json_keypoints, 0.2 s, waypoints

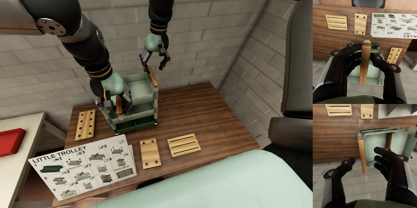R 573 -141 507, 1 11 -99, 1 99 11, 46, tips 0 -33 145, 23 30 146, 0 31 147, -23 31 147. L 413 32 484, -1 -7 -100, 5 100 -8, 15, tips 0 19 144, 23 -14 146, 0 -14 146, -23 -14 146. Base. Camera 127 -21 831, 59 -17 -79, -28 -96 0
{"right": {"points": [571.2, -155.0, 626.0, 572.6, -174.2, 502.9, 573.1, -108.3, 510.6], "thumb": [0.0, -33.0, 144.7], "index": [23.0, 30.5, 146.4], "middle": [0.0, 31.1, 146.5], "ring": [-23.0, 30.7, 146.6]}, "left": {"points": [414.4, 41.3, 603.4, 414.1, 49.7, 482.5, 412.5, 14.9, 485.1], "thumb": [0.0, 18.5, 143.7], "index": [23.0, -14.1, 146.1], "middle": [0.0, -14.1, 146.4], "ring": [-23.0, -14.3, 146.2]}, "base": [0.0, 0.0, 0.000]}

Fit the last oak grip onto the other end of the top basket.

{"right": {"points": [571.3, -155.2, 625.7, 572.7, -174.5, 502.6, 573.2, -108.3, 510.3], "thumb": [0.0, -33.8, 144.9], "index": [23.0, 30.0, 146.5], "middle": [0.0, 31.3, 146.5], "ring": [-23.0, 30.5, 146.8]}, "left": {"points": [460.9, 64.5, 602.3, 460.3, 66.2, 481.9, 459.6, 45.9, 483.3], "thumb": [0.0, -20.2, 117.5], "index": [23.0, 9.3, 135.3], "middle": [0.0, 9.2, 134.7], "ring": [-23.0, 10.2, 134.8]}, "base": [0.0, -0.1, 0.000]}
